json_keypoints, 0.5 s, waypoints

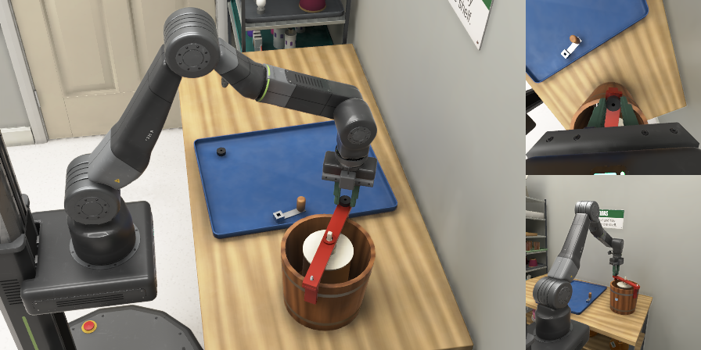R 613 -73 1030, 0 0 -100, 94 -35 0, 25. Base. Camera 255 -1119 2204, 11 69 -71, 99 -15 1
{"arm": {"points": [613.4, -72.8, 1149.8, 592.1, -64.7, 1029.8, 634.5, -80.6, 1029.8]}, "base": [0.0, 0.0, 0.000]}

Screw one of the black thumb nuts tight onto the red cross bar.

{"arm": {"points": [613.8, -72.7, 1150.7, 613.6, -62.3, 1030.7, 613.8, -82.8, 1030.6]}, "base": [0.3, 0.4, 0.001]}
